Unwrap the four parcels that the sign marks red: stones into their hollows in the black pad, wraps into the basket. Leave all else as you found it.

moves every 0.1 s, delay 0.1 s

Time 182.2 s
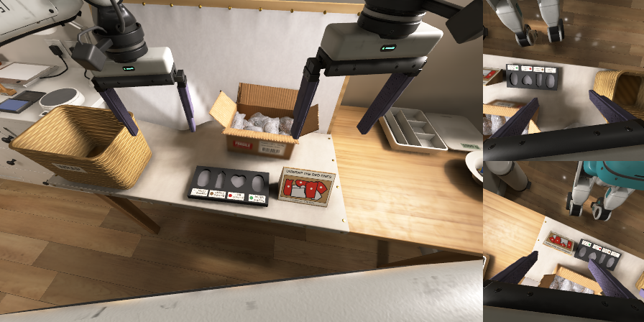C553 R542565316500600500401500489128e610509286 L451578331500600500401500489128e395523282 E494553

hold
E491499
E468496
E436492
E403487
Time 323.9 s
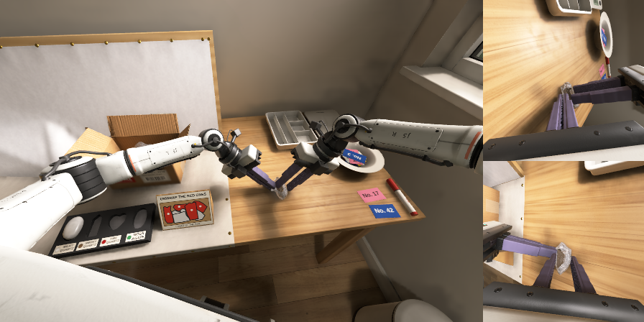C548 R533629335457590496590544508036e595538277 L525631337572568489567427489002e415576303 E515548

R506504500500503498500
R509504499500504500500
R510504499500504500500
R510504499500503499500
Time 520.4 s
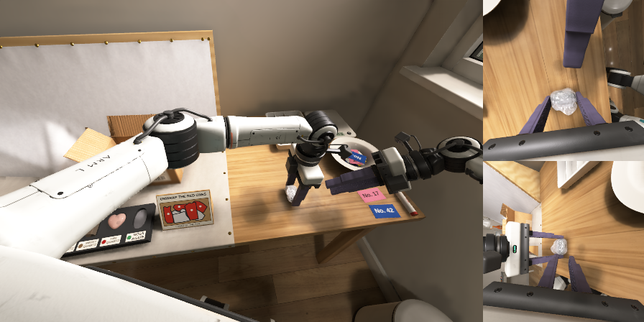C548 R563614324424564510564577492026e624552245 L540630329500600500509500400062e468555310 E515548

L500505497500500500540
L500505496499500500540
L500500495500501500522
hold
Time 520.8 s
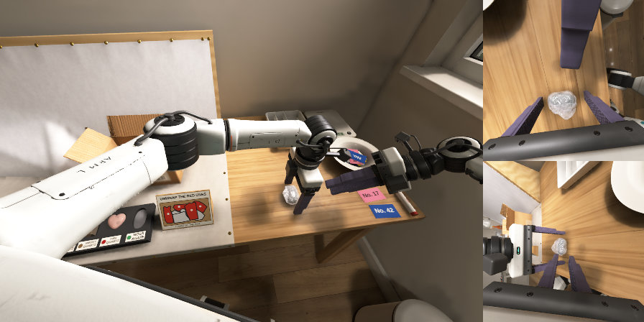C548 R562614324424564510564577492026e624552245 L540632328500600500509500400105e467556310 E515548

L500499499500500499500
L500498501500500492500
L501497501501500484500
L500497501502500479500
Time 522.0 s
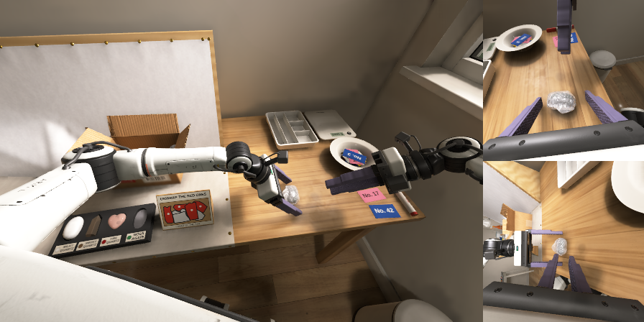C548 R563613324424564510564577492026e624552245 L541630327569572506508500400108e423572308 E515548

R499500500500499499510 L501500500501500484460
R493501501500498494500 L501500501501500490460
R485502501500496490500 L500501502501499496460
R478502502499495486500 L499501503
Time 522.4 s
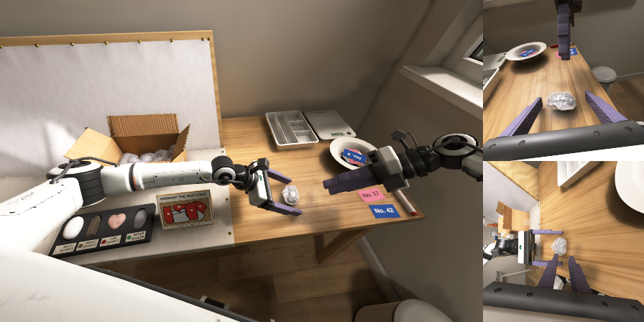C548 R560614324427568508568573494030e624551246 L541630327582557507509500400106e415578302 E515548

R476502502499495483500 L500500504500500500460
R475501502500494483500e486478526 L500500504500500501460
R476501502500494483500e482479528 L500500502499500501490
R476501503499494483500e478480529 L500500501500500500490
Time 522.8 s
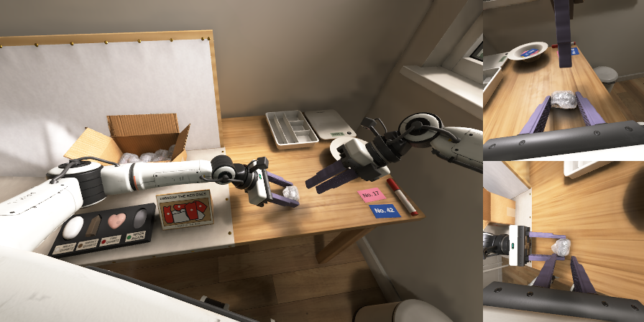C548 R550614325446584502584554500036e619543255 L541630329581557507509500400061e415578302 E515548

R476501503499494483500e474482530 L500501501500500500490
R479501502500495485500e475485525
R483500502500496488500
R491500501
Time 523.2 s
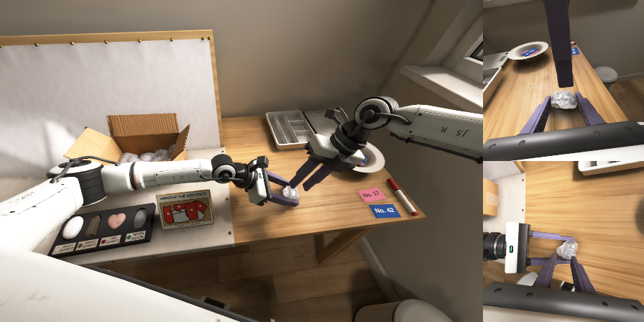C548 R540614326468595498594532507036e608535268 L541630329582557507509500400061e416577302 E515548

R497499500500499498500
hold
hold
hold
hold
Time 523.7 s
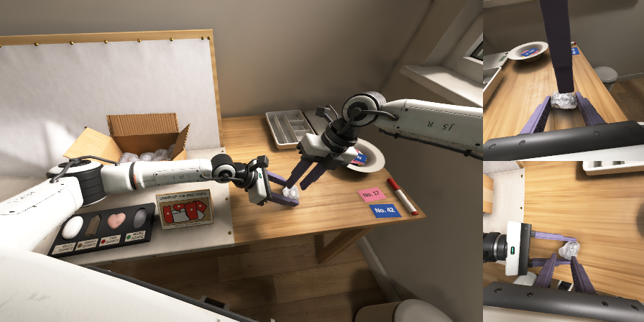C548 R538614326471596497595529508036e604533271 L541630329581558507509500400061e416577302 E515548

R499504501500503498536
R499509501500505495500
R498511500500507492500
R498513500500508491500
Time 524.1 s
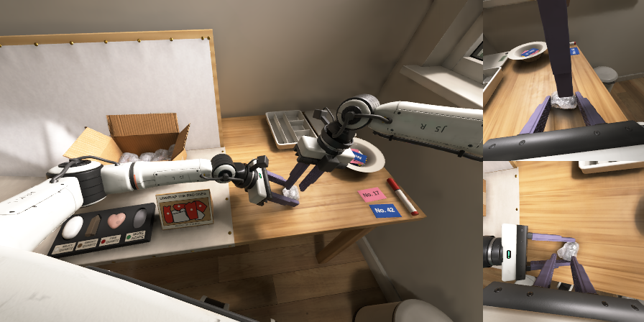C548 R538617326476597499597524503044e603533272 L541630329581558507509500400061e416577302 E515548

R498515500500506492500
R500517500500504494500 L500500500
R500519500500502495500
R501519500500501497500
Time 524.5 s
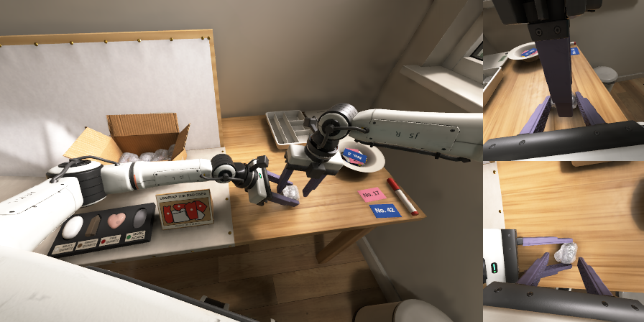C548 R538624326487599500599513495072e598532276 L541630329581558507509500400061e416577302 E515548

R504512500
R508505500
R509499500
R508495499500500501500
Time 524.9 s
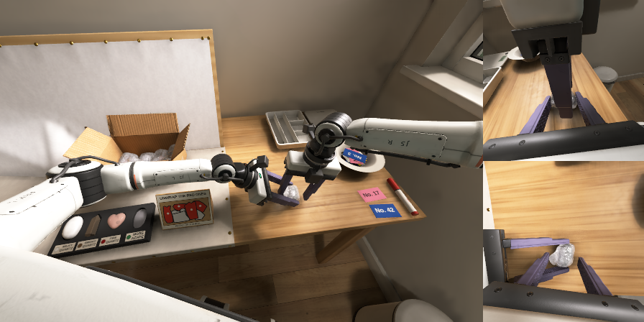C548 R540628326489599501599511495072e597535276 L541630329581558507509500400061e415577302 E515548

R507494499500500502500
R506496500500500502500
R504498500
hold
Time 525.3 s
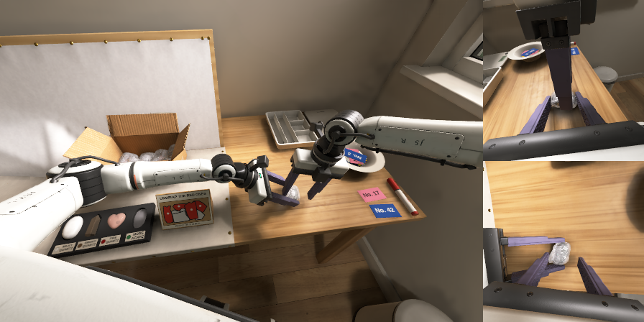C548 R543626326486599501599514495072e600534274 L541630329581558507509500400061e416577302 E515548

hold
R497499500500500500486
R494498501500500500472
R493497501
R493497500500500500460
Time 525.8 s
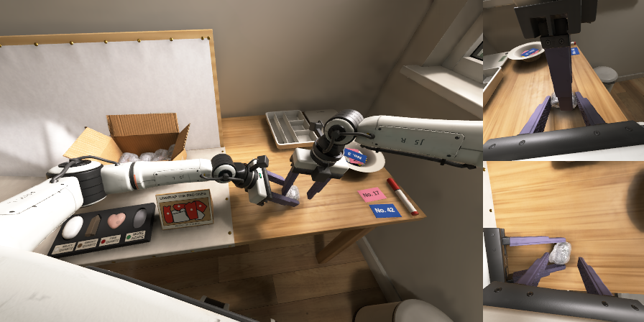C548 R541626326486599501599514495072e600534274 L541630329581558507509500400061e416577302 E515548

R493497500500500501460
R493498500500500502460
R493500501500500504460
R494501500500500504460
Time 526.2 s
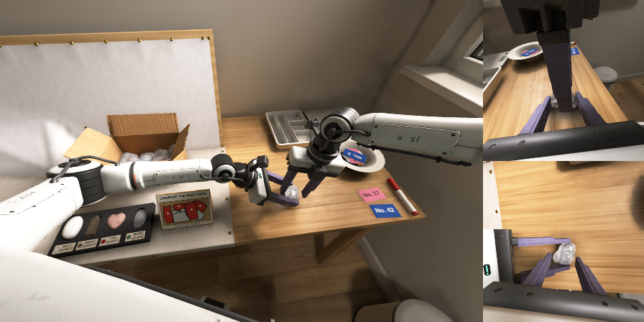C548 R538624326485599501599515495049e599534275 L541630329581558507509500400061e416577302 E515548

R495501500501500504490
R494501501501500505490
R497502500500500504493
R500502500
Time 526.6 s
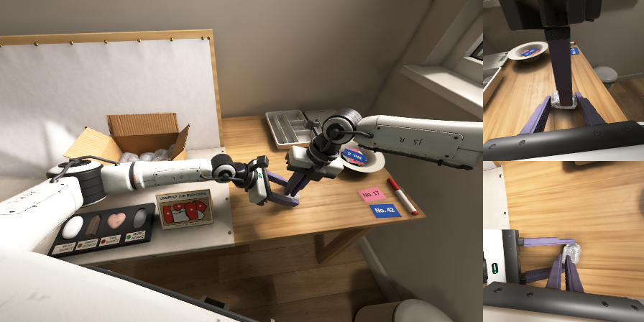C548 R536624326478598501597522495008e600536274 L541630329581558507509500400061e416577302 E515548

R501502500500500501478
hold
hold
hold
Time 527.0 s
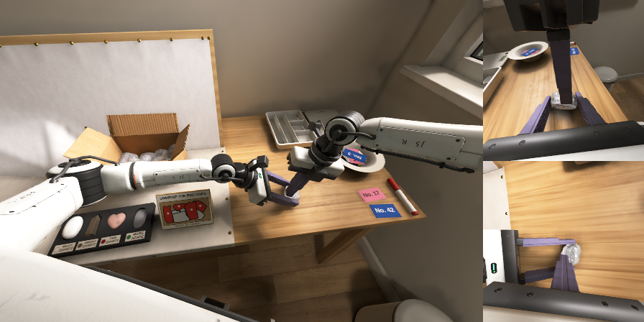C548 R536625326476597501597524495000e601537273 L541630329581558507509500400061e415577302 E515548

hold
R500494500500500500520
R500489500500500499540
R503491500500500496540
R506497500499500492540
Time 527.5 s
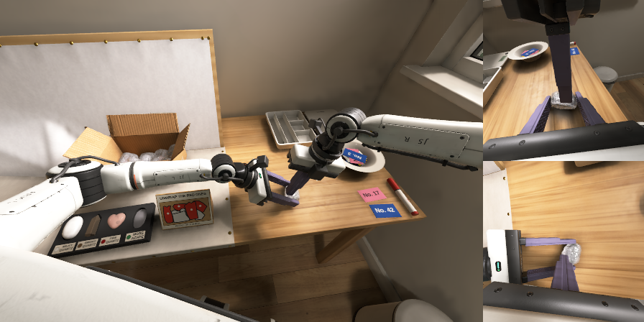C548 R536622326477597502597523495000e601535273 L541630329581558507509500400061e415577302 E515548

R506506500499500492540
R504514500500500494540
R503518500500500496531
R503518499500500497500
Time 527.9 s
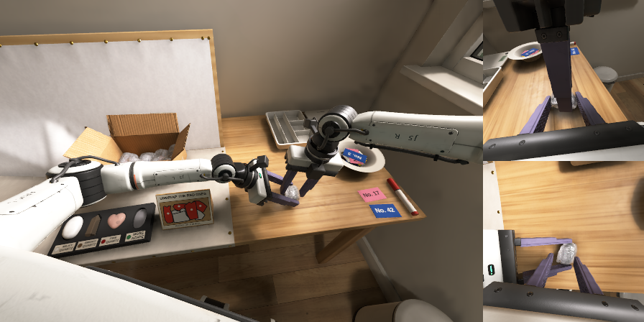C548 R538624326487599501599513495062e598534276 L541630329581558507509500400061e416577302 E515548

R506511499
R511503500
R513500500
R512499499e506495496
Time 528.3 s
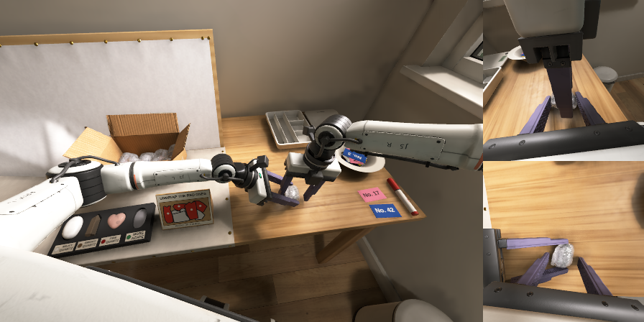C548 R541629326490599501599510495072e598536276 L541630329581558507509500400061e416577302 E515548

R510497499
R509496500
R507497500
R507497500
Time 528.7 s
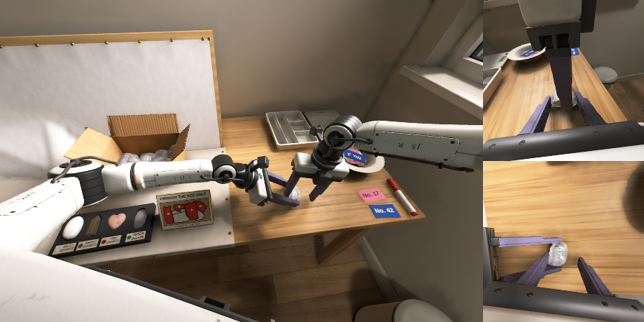C548 R545629326489599501599511495073e600535274 L542630329582557507509500400061e416578302 E515548

hold
R504499500
hold
hold
R504500500499500499490
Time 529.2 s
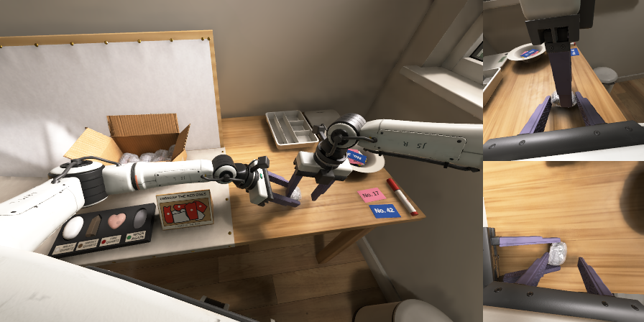C548 R546628326489599501599511495073e601534273 L542630329582557507509500400061e416578302 E515548

hold
hold
R504501499 L496501501500500500490
R502501499500500498490 L496502501500500501490
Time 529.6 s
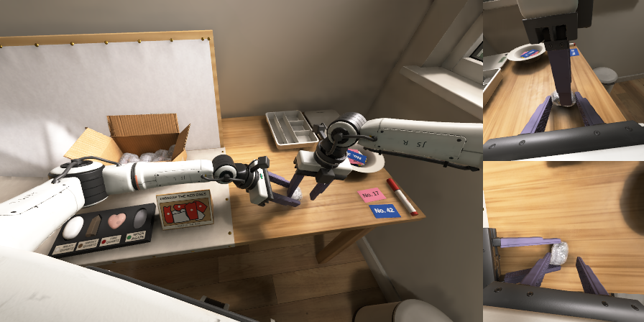C548 R546628326488599500599512495064e601534274 L542630329582557507509500400058e416578302 E515548

R500500499500500496500 L497502502500500501490
R499501499499500495491 L497502502500500501490
R497500499499500496500 L497502502500500501490
R498500499499500497492 L497502503500500501490
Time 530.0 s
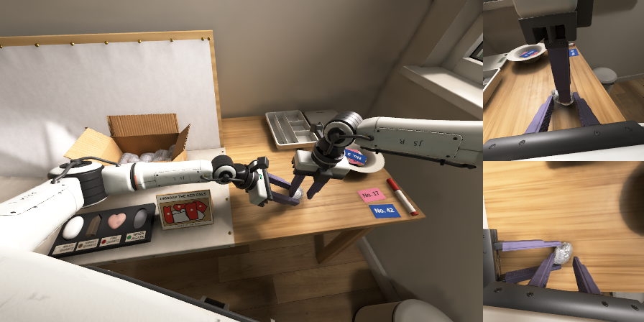C548 R545627326492600501600508495047e599533275 L542630328582557507508500400049e416578302 E515548

R497499499 L498501502500499501490
R497500499500500498492 L498501502500499501490
R496499499 L498501502500500501490
R496499499499500499490 L498501502501500501490
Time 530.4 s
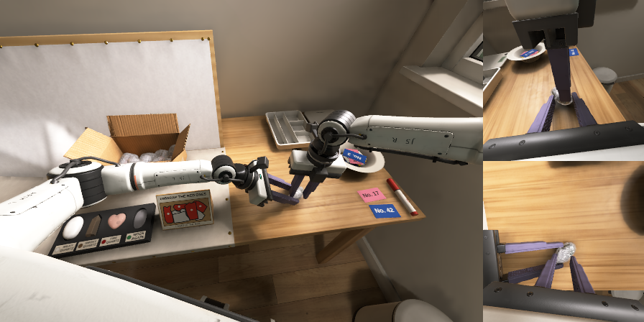C548 R543627326494600501600506495032e597533276 L542630328582557507509499400043e416578302 E515548

R495499499499500500490 L499502502501500500490
R496500499499499501493
R495500499 L499501502
R496500500500500501493
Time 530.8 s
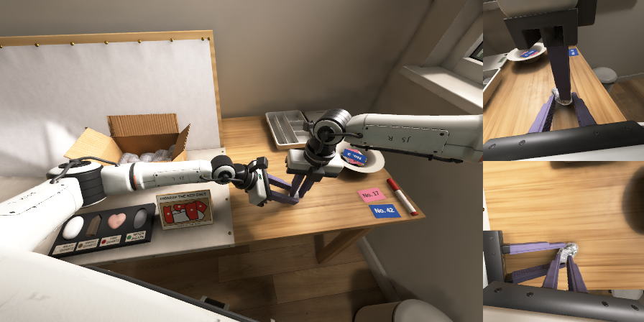C548 R542626326494600501600506495017e596533277 L541630328582557507508500400042e415578302 E515548

R495500500500500501500
R496501500500500501497
R496501500500500502500
R496501500500500502495
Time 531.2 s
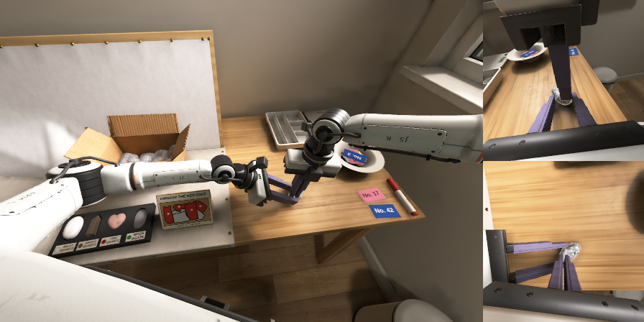C548 R540626326493600501600507495004e596533277 L541630329582557507508500400042e415578302 E515548

R495501500
R494502500
R494502500
hold
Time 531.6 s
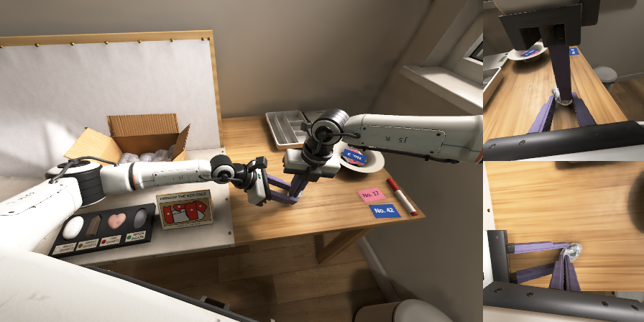C548 R539626326492600501600508494002e595533277 L541630329582557507508500400042e415578302 E515548

hold
R496501499
hold
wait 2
R496498500
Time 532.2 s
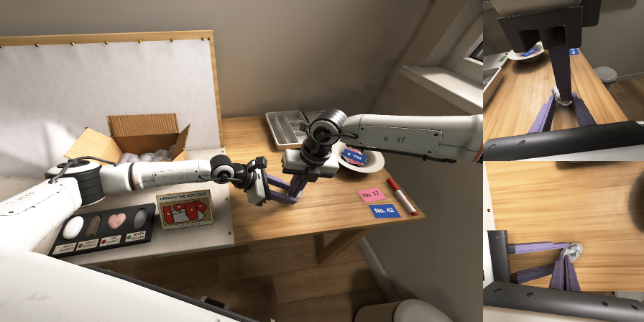C548 R539626326493600501600507494002e595533277 L540630329582557507508500400042e415578302 E515548

R497494501
R497491501
R497489502
R497488502
